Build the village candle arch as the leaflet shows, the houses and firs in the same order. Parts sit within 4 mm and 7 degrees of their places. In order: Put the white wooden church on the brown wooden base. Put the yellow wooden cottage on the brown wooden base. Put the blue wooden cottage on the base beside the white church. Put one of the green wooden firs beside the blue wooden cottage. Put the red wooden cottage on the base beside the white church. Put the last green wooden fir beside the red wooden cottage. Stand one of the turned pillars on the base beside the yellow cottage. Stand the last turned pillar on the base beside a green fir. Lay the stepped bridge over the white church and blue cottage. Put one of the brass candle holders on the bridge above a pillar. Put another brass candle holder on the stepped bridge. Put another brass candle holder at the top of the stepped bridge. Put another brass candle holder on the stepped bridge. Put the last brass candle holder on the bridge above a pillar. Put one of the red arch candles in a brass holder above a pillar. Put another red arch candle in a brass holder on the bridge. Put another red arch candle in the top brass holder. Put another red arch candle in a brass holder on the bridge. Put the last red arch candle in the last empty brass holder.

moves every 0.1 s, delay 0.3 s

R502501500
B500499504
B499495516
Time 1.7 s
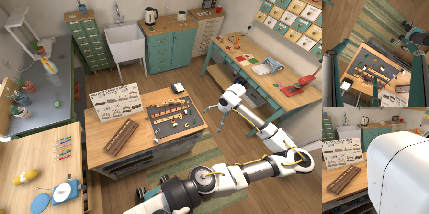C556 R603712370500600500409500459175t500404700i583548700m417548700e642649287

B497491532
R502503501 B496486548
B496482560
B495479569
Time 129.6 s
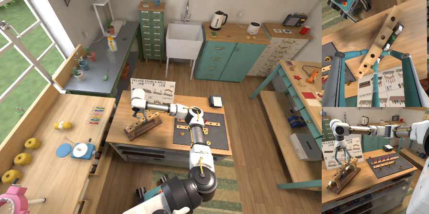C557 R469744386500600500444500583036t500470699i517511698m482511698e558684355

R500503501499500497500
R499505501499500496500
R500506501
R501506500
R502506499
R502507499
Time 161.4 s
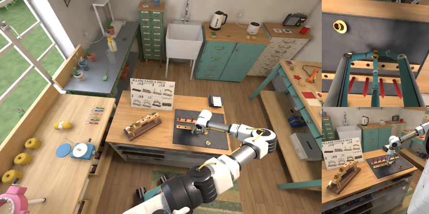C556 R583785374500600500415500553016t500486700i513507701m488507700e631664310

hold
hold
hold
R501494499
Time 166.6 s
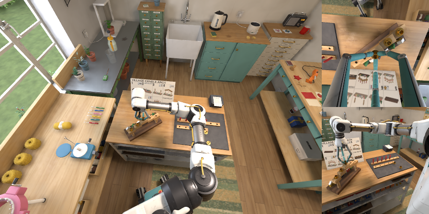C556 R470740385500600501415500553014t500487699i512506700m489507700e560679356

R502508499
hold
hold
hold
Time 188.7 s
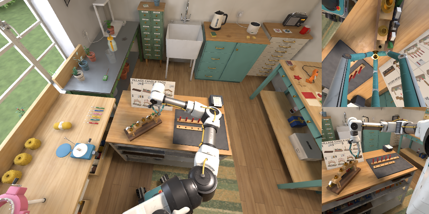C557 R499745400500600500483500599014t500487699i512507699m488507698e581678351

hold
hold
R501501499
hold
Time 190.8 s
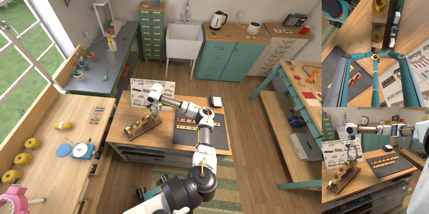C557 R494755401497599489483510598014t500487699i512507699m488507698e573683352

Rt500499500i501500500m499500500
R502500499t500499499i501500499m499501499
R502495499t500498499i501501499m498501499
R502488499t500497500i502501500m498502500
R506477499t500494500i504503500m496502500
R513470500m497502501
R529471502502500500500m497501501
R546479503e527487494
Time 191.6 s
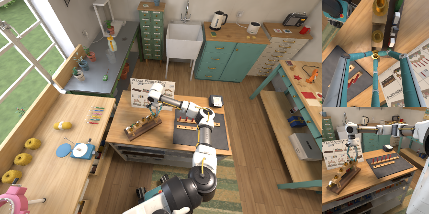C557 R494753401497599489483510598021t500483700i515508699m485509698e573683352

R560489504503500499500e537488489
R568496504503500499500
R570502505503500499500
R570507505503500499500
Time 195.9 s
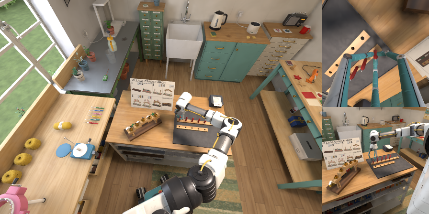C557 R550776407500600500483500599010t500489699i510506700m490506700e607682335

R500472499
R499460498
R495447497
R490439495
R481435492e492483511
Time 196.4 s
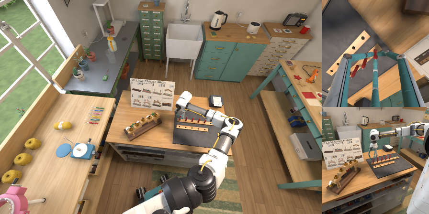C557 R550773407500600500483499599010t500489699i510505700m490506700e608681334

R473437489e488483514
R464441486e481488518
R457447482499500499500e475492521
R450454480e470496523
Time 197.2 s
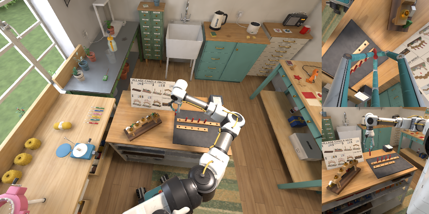C556 R534737401500600501483500599010t500489699i510505700m490506700e605672339

R435482474
R434486474
R434489474e447494523
R433492474e444487522
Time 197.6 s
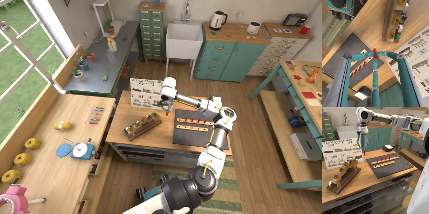C556 R514727394501600500483500599010t500489699i510505700m490506700e594670346

R434493474500500501500e442485520
R433496473
R433498473
R433501473
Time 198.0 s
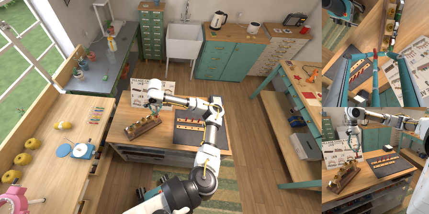C557 R493723386501600500483500599010t500489699i510505700m490506700e579669353

R434503474
R435509474
R438516475
R447525478e443509498
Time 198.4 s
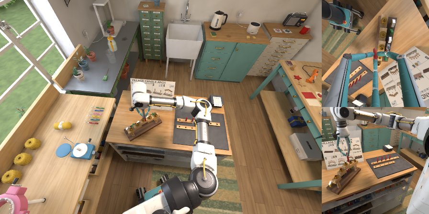C556 R475721379501600500483500599010t500489699i510505700m490506700e562667358

R460532483
R476532489
R489528494
R497518497
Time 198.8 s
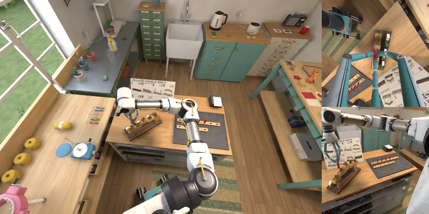C556 R454724371501600500483500599010t500489699i510505700m490506700e544669358

R501510499
hold
hold
hold
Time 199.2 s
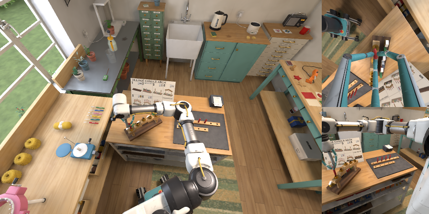C556 R446734368500600500483500599010t500489699i510505700m490506700e539673358

hold
hold
hold
R503500499
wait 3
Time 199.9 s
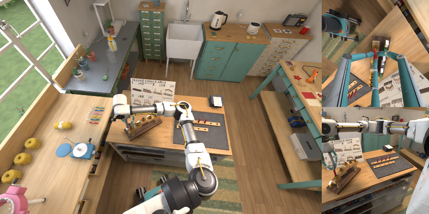C556 R446735368500600500483500599010t500489699i510505700m490506700e539674358

hold
R501501498501500500500
R501503497504500502500
R501505497505500502500
R502506497
R502506498
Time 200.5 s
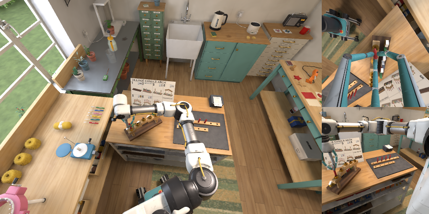C556 R446735368500600500483500599010t500489699i510505700m490506700e540673358

R501507499
R501508500
R501508499
R502508499
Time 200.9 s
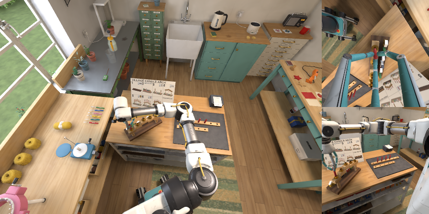C556 R446736368498600504483496598010t500489699i510505700m490506700e541675358

R502508499
R502508499
R502507499
hold
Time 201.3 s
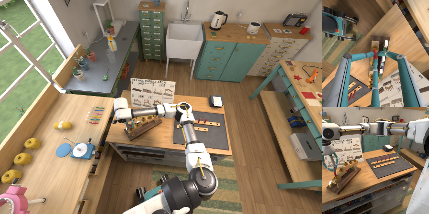C556 R446739368498600504483495598010t500489699i510505700m490506700e541676357

hold
hold
hold
Rt500500501i499500500m500500499
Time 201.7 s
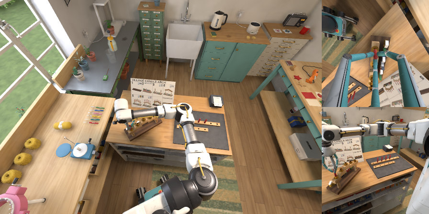C556 R446741368498600504483495598010t500489699i510505700m490506700e541677357

Rt500499500i500500501m500500501
Ri501500500m499500500
Rt500499499i501501499m499500500
R501494500t500498499i502501499m498501499
R502486500t500497500i502502500
R504472500t500494501i505503500m494504500
R510464501m495503500
R528464507m497502500e515479504
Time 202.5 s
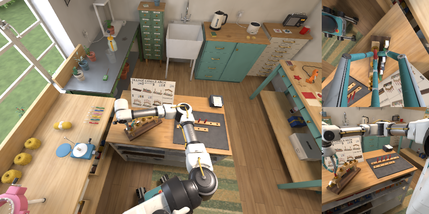C556 R446741368499600504483496598014t500487699i512507700m488506700e541677357

R547472514
R563482519
R570490521499500500500
R572495521
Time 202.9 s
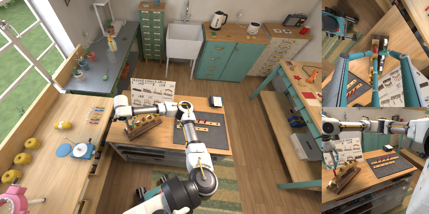C556 R448731368498600505483495598026t500481700i517509700m483510700e543672358

R572498521
R572500521
R572502521499500499500e551495487
R572503521
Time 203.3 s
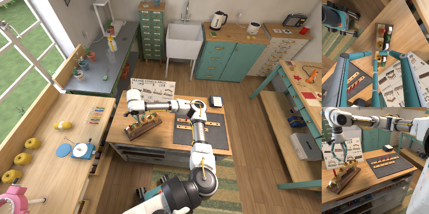C556 R465727374498600504483495598026t500481700i517510700m483510700e562670358

R572504522
R572506521
R572508521499500500500
R572509521
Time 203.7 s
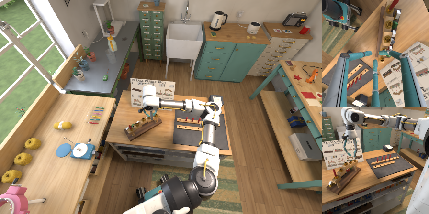C556 R489727382498600503483496598026t500481700i517510700m483510700e580669353

R572511522
R572514521
R571517521499500499500e528496480
R570521520
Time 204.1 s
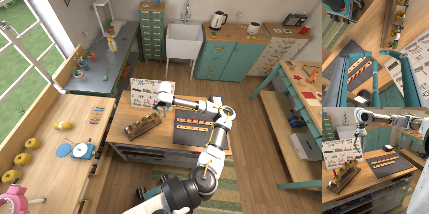C556 R511729389498600503483497598026t500481700i517510700m483510700e597669345

R568524520
R566530520
R563536519
R558543517
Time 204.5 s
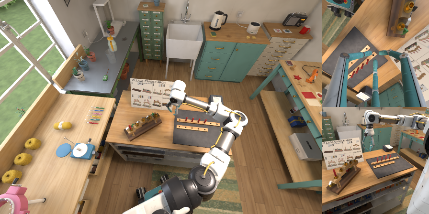C556 R533733396499600501483498598026t500481700i517510700m483510700e609668337

R551550515500500499500
R540554511
R529554507
R517546504500500500500
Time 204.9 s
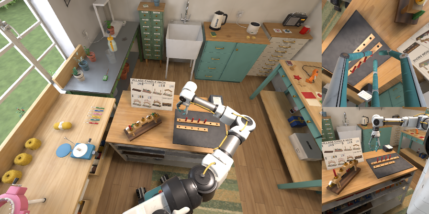C556 R552744402499600501483499598026t500481700i517510700m483510700e616668330

R510536502
R504523500
hold
hold
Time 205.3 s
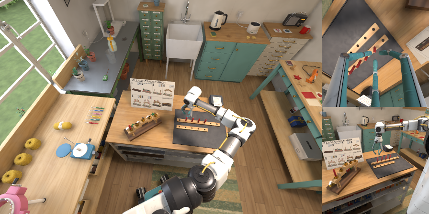C556 R562758405500600500483500598026t500481700i517510700m483510700e616672328

hold
hold
R502507500
R503514500500501499500e491503509
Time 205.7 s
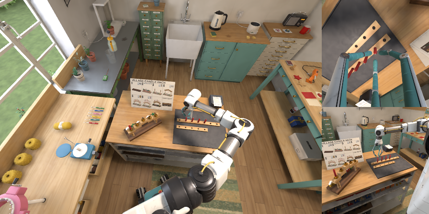C556 R564766406499600500483500598026t500481700i517510700m483510700e616673329

R503522500e489507510
R502526500
R501526499500500500500
R501523498
R501515499
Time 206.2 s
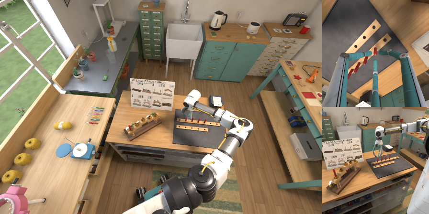C556 R564768406500600500483500599026t500481700i517510700m483510700e615673330

hold
hold
hold
hold
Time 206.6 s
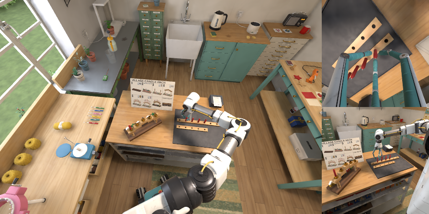C556 R564776406500600500483500599026t500481700i517510700m483510700e614676330

hold
hold
hold
R500501500
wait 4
Rt500508500i493496500m508496500
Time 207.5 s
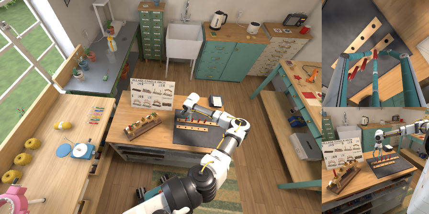C556 R564776406500600500483500599026t500481700i517510700m483510700e613676330

hold
hold
hold
Rt500502499i497498499m502498499
Rt500503499i495497498m503497498
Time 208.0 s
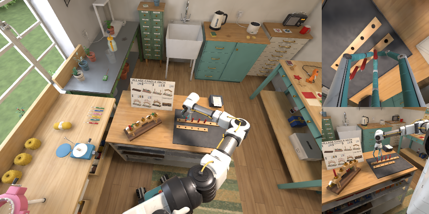C556 R564776406500600500483500599012t500488700i511506700m489507700e613676330

Rt500504499i493497498m504496498
Rt500505499i492497498m505496498
Ri492496498m506496498
Rt500505498i492496497m507497497
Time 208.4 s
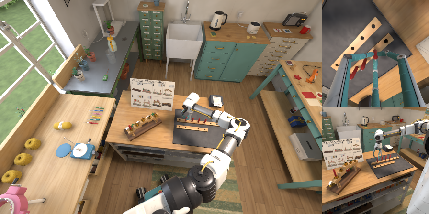C556 R564776406500600500483500599011t500488700i511506700m490506700e613676330

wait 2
R502494499
R502486499
R501472499
R500461498
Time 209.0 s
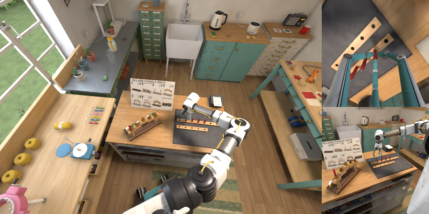C556 R564776406500600500483500599010t500489699i509506700m489506699e613676330

R496449497
R490440496
R483436494
R475436492
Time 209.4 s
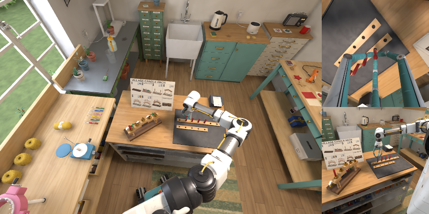C557 R564769406500600500483500599010t500489699i509506700m489506699e615674329

R465441489e486488516
R458445488
R451452486
R446458484
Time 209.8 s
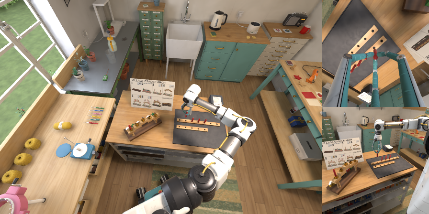C556 R559750405500600501483500599010t500489699i509506700m489506699e616669329

R442465483
R439470482
R436476482
R434480481
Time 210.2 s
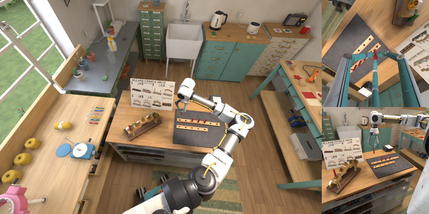C556 R545733401500600500483500599010t500489699i509506700m489506699e612666334

R434485480e452498531
R433487480
R433490480
R433493480
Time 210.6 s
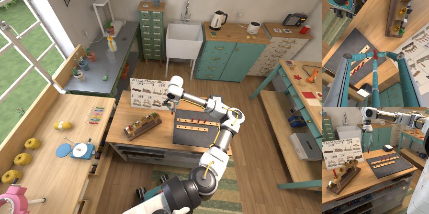C556 R527725396500600500483500599010t500489699i509506700m489506699e601666342

R432496480
R432497480
R432499480
R432501480500500501500e436500516
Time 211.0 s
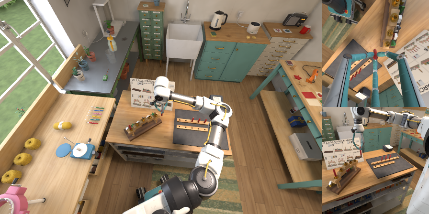C556 R503720389501600500483500599010t500489699i509506700m489506699e587665350

R433505480
R435509481
R443516483
R453522486
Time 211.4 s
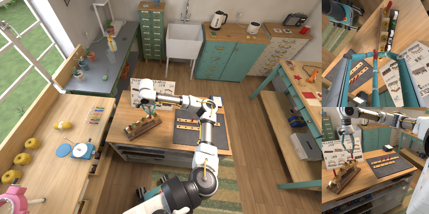C557 R481720383501600500483500599010t500489699i509506700m489506699e570666356

R470524490
R484523494
R495516497
hold
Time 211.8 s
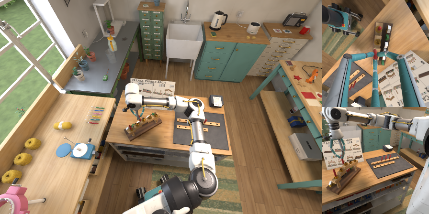C556 R462724378501600500483500599010t500489699i509506700m489506699e553668359

hold
hold
hold
hold
